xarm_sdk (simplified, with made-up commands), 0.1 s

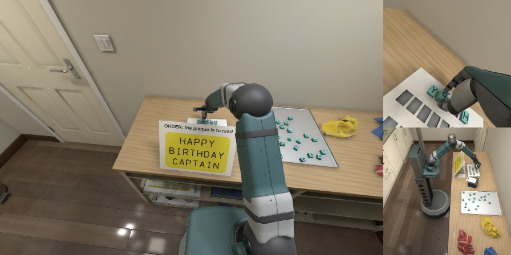R 664 185 44, -16 9 -98, 98 9 -15, 10, tips 16 29 124, 15 63 125, 7 45 63. Base. Camera 17 182 747, 63 7 -77, 12 -99 0
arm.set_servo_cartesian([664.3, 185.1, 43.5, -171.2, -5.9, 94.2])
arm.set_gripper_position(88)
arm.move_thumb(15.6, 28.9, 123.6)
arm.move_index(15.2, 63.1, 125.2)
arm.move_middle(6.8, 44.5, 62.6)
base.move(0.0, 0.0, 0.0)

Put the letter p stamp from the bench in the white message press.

arm.set_servo_cartesian([664.4, 184.3, 41.4, -171.2, -6.0, 94.3])
arm.set_gripper_position(0)
arm.move_thumb(16.2, 37.5, 121.3)
arm.move_index(16.7, 54.2, 122.9)
arm.move_middle(6.8, 44.6, 62.7)
